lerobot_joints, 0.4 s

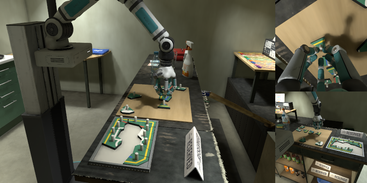R joints 8 46 92 0 42 -104, 636 -78 88, 0 -1 -100, -11 99 0, 24, tips 0 -20 147, 19 -6 147, 12 16 146, -12 16 147, -19 -6 146. Torso joints 911. Base. Camera 614 -1094 505, -11 92 -38, 99 12 0
{"j1.pos": 7.7, "j2.pos": 45.9, "j3.pos": 92.2, "j4.pos": -0.4, "j5.pos": 41.8, "j6.pos": -103.5, "grip.pos": 15, "thumb_x.pos": 0.0, "thumb_y.pos": -20.3, "thumb_z.pos": 146.8, "index_x.pos": 19.2, "index_y.pos": -6.3, "index_z.pos": 146.8, "middle_x.pos": 11.6, "middle_y.pos": 16.2, "middle_z.pos": 146.5, "ring_x.pos": -12.1, "ring_y.pos": 16.1, "ring_z.pos": 146.8, "little_x.pos": -19.5, "little_y.pos": -6.1, "little_z.pos": 146.5, "t1.pos": 910.8, "forward.pos": 0.0, "left.pos": 0.0, "turn_left.pos": 0.0}

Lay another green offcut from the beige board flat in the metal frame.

{"j1.pos": 7.9, "j2.pos": 49.8, "j3.pos": 90.8, "j4.pos": 0.6, "j5.pos": 39.5, "j6.pos": -104.6, "grip.pos": 11, "thumb_x.pos": 0.0, "thumb_y.pos": -15.3, "thumb_z.pos": 146.8, "index_x.pos": 14.2, "index_y.pos": -4.3, "index_z.pos": 146.8, "middle_x.pos": 8.6, "middle_y.pos": 12.2, "middle_z.pos": 146.5, "ring_x.pos": -9.1, "ring_y.pos": 12.1, "ring_z.pos": 146.8, "little_x.pos": -14.4, "little_y.pos": -5.1, "little_z.pos": 146.5, "t1.pos": 910.8, "forward.pos": 0.0, "left.pos": 0.0, "turn_left.pos": 0.0}
